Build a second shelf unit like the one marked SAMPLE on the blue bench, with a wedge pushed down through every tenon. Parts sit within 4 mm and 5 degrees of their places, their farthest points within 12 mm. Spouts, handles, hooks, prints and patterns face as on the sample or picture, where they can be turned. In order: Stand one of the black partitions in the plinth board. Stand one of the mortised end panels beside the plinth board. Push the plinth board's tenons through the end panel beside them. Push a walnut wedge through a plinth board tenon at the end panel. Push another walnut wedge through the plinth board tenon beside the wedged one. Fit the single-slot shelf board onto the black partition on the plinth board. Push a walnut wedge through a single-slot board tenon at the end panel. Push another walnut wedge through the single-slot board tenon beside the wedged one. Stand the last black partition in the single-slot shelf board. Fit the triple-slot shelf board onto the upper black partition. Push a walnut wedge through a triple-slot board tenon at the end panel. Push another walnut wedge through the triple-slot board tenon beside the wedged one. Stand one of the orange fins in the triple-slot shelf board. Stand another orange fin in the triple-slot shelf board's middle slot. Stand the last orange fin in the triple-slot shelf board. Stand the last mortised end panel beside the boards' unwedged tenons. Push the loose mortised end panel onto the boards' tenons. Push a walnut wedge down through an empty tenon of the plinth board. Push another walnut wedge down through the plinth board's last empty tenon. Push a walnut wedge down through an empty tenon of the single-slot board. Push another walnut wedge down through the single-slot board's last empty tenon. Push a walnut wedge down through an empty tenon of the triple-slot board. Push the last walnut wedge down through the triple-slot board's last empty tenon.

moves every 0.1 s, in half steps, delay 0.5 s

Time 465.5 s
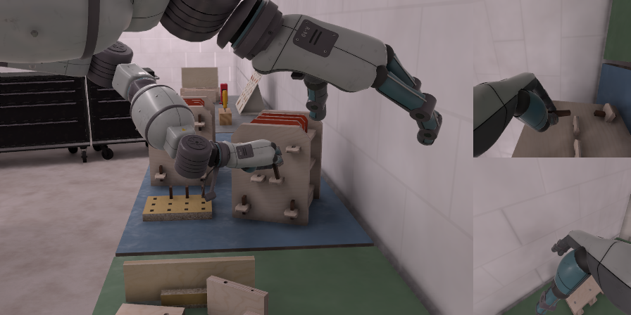C515 R544525397543572555578501438119t521486652i534629654m509630655e393486339 L525588569544540581413542527000t522455653i525431655m509444579e408522607

hold
hold
hold
hold
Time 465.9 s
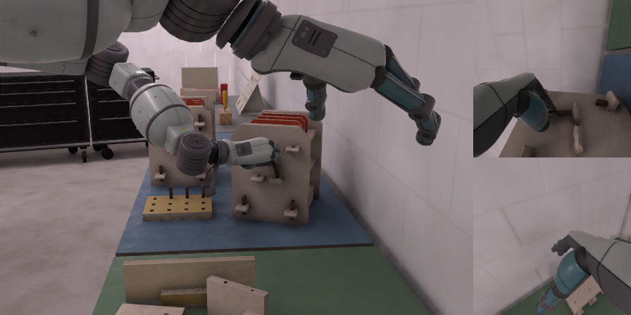C515 R544525397543572555578501437119t521486652i534629654m509630655e393486339 L526589578546539580414543529000t522455653i525431655m509444579e404522612

L500506502504496494500t504483494i502517493
L498510504507494490500t504482494
L496514504
L498508502
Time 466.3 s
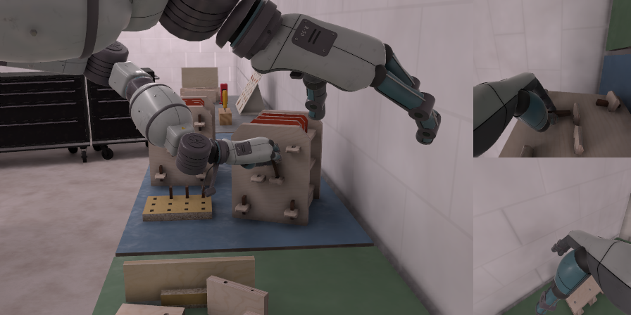C515 R544525397543572555578501438119t521486652i534629654m509630655e393486339 L526589578546539579414543529000t522455653i525431655m509444579e404522612

L498504502
L496506500
L494504502
L494504502
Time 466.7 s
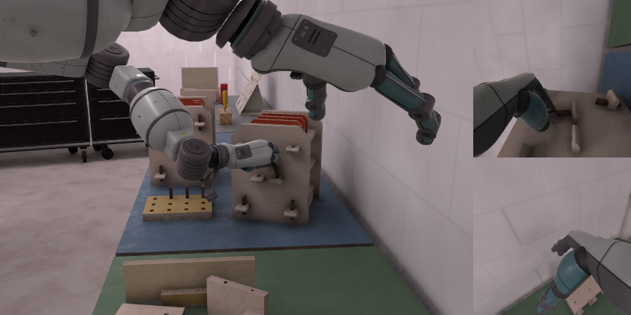C515 R544525397543572555578501437119t521486652i534629654m509630655e393486339 L525591578546535582415546528000t522455653i524431655m509444579e405524611

L496502502502500502500
L498502502504500508500
L504500498505500516500
L512498497507500524500e512474493
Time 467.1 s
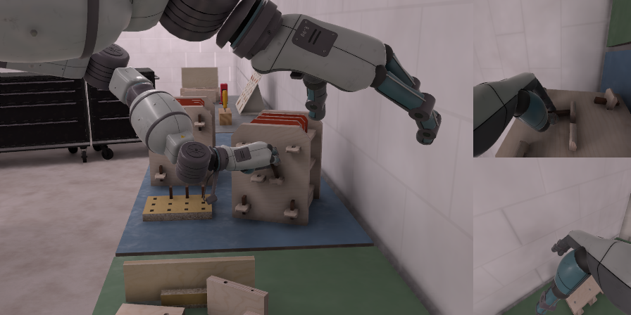C515 R544525397543572555578501438119t521486652i534629654m509630655e393486339 L525592578546535582416546528000t522455653i524431655m509444579e405525611

L516498493507500528500e517472487
L516502495507500528500e517476485
L516506495507500524500e515482485
L514510497505500522500
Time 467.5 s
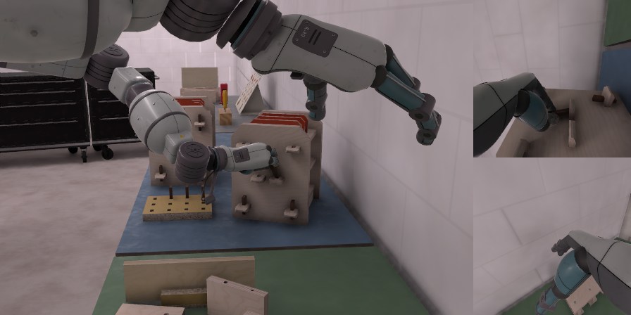C515 R544525397543572555578501438119t521486652i534629654m509630655e393486339 L524592579545535582414542529000t523455653i524431655m509444579e404525611

L510514499503500514500
L506516500500500508500
L502510502
L502498504
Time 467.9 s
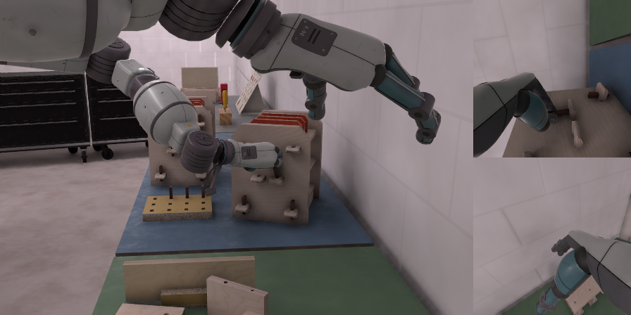C515 R544525397543572555578501438119t521486652i534629654m509630655e393486339 L527592578538538584408524531000t522455653i524431655m509444579e407520609

hold
hold
hold
hold
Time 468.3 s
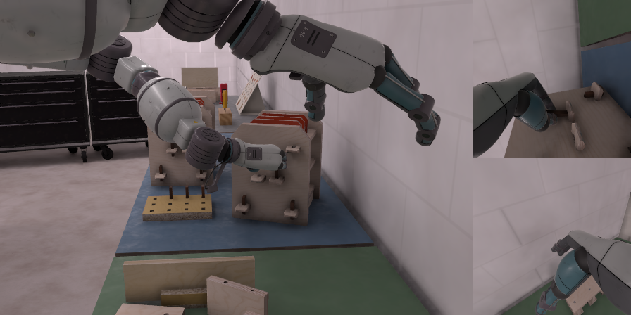C515 R544526397543572555578501437119t521486652i534629654m509630655e393486339 L528593577535539585406515531000t520454652i524431655m509444579e409518606

hold
L498498500
Lt504487496i502513496
L496500500t501496499i500504499
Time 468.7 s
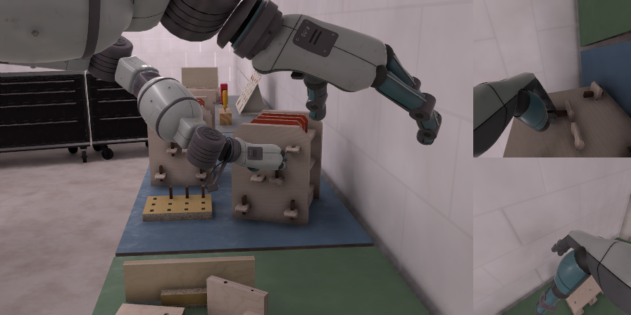C515 R544525397543572555578501438119t521486652i534629654m509630655e393486339 L528593578535540585406515531000t521454653i524431655m509444579e409518607

L498500500t500501500i500499500
hold
hold
Lt500500499i500499500
Lt500502500i500497500
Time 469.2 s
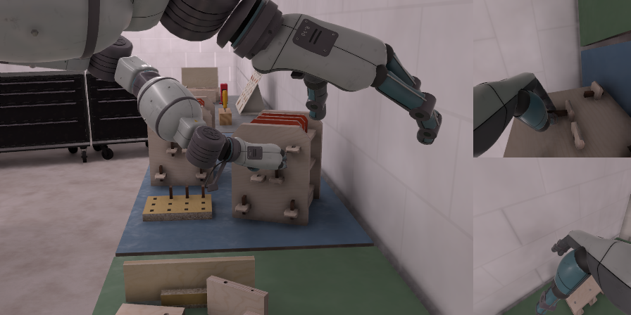C515 R544525397543572555578501438119t521486652i534629654m509630655e393486339 L528593578535540585406516531000t521455653i524431655m509444579e409518607

Lt500504500i500496500
hold
Lt500501500i499498500m500501505
Li499499500
L498496500500506500500t500500501i499499500m500501509
L496490498498510502500i500499500m500500506
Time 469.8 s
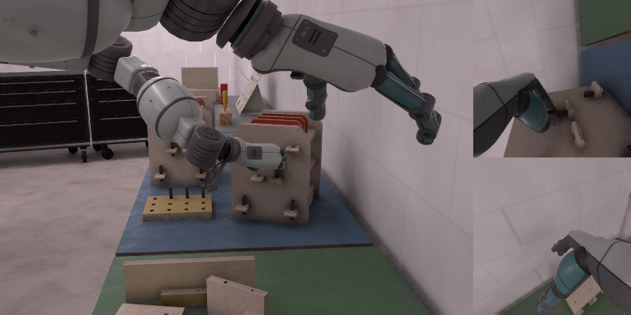C515 R544525397543572555578501438119t521486652i534629654m509630655e393486339 L528593578535540585406516531001t521457653i524428655m509444579e409518607

L496486500496514502500m500499505
L496486498496516502500m500500503
L496488500496516502500m500500503
L496488498496516502500e483478527
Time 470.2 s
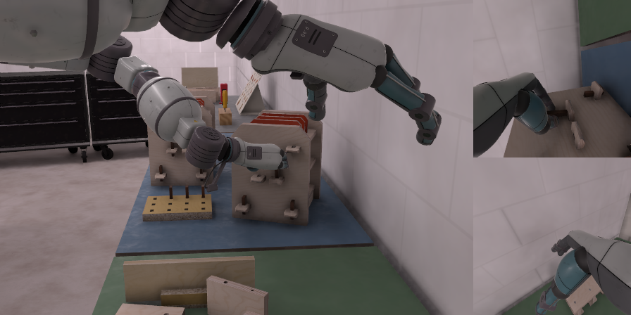C515 R544525397543572555578501438119t521486652i534629654m509630655e393486339 L528593578535540585406516531004t521460653i524425655m509445583e409518607

L496482500496514502500m499500502
L494478500498512502500
L496478502498504502500
L498484502500496500500t500496500i500502500m500500501
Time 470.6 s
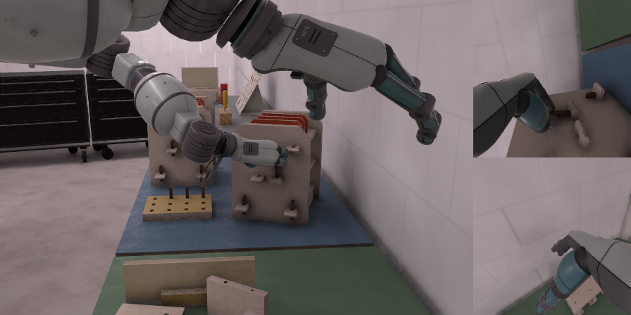C515 R544525397543572555578501438119t521486652i534629654m509630655e393486339 L528590577542541581409515539005t521460654i524424655m509445589e406516612

L498490500500492500500t500493499i500505500
L498496500500492500500i500505500
L500496502500494500500t500494500i501506500
L502500502500494500500t500496500i501506500
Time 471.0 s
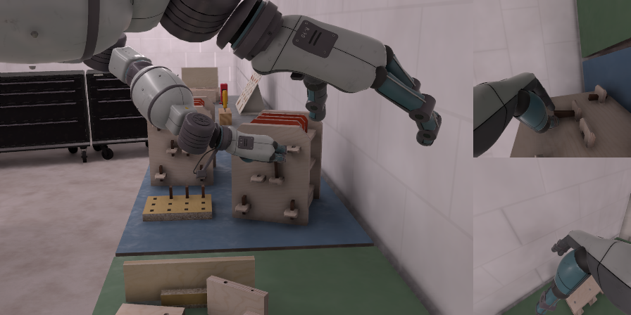C515 R544525397543572555578501438119t521486652i534629654m509630655e393486339 L527587576549544576413515547005t521460654i524424655m508446592e402512617

L500500502500494500500t500496500i501506500
L500500502t500498499i500503499
L500500502500496500500t501493498i501508497m500500498
Lt501487496i502513495m500501496
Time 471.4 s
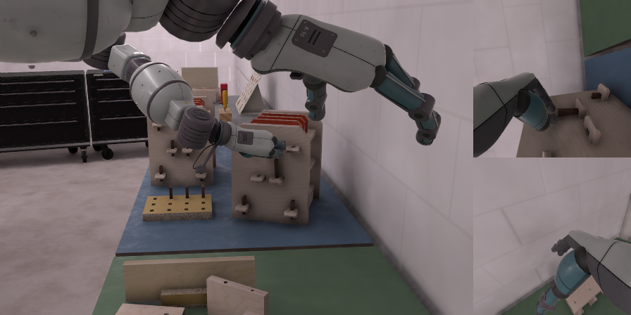C515 R544525397543572555578501438119t521486652i534629654m509630655e393486339 L526585577546544577412515544000t521455653i524428655m508446593e402511617

Lt501493498i501507498
Lt500497499i500503499m500500496
Lt500498499m501500496
Li501503499
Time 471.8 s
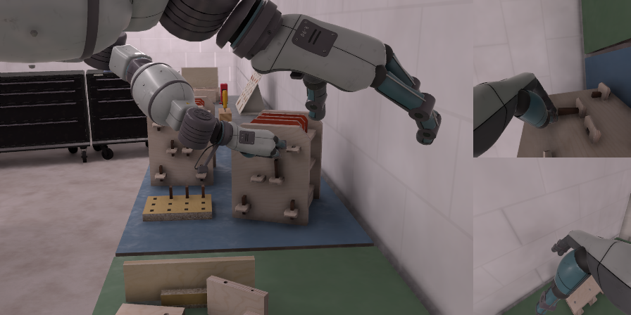C515 R544525397543572555578501437119t521486652i534629654m509630655e393486339 L526585577543544579410515541000t521451653i525433656m508446593e403511616

Lm500499497
Lm500499499
hold
hold
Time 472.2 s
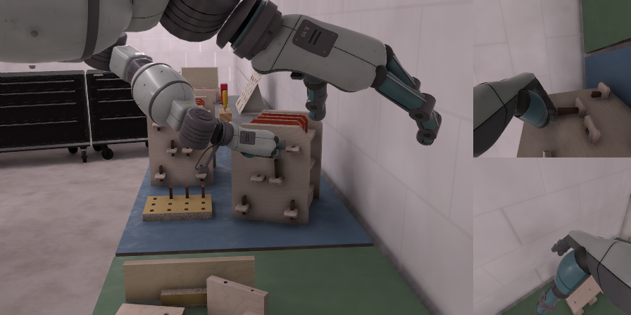C515 R544525397543572555578501438119t521486652i534629654m509630655e393486339 L526585578542544579410515540000t521450653i525434655m508446589e404511616

L498506500500498500500
L498512502
L498516504t500498499i500502499
L502516508
L501522510500498502500e502504494
L501530512500496502500e507508490
